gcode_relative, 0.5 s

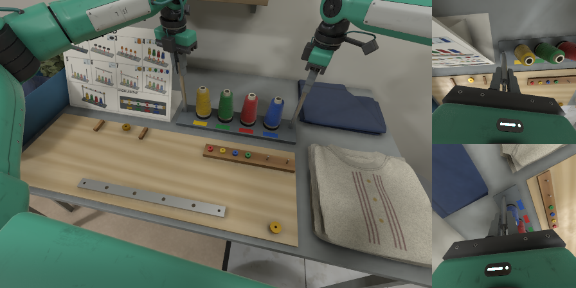R 695 -97 190, 0 1 -100, -97 25 0, 14. L 677 294 189, 0 0 -100, -20 -98 0, 14. Base. Head 15 50. Camera 131 37 537, 62 15 -77, 25 -97 1

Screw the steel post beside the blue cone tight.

T1 G91 G1 X-0.3 Y0.2 Z-0.1 A-0.5 B0.1 C-12.8 S0.2
T2 G91 G1 X-0.7 Y-0.1 Z-0.2 A-0.1 B-0.1 C-12.8 S0.3
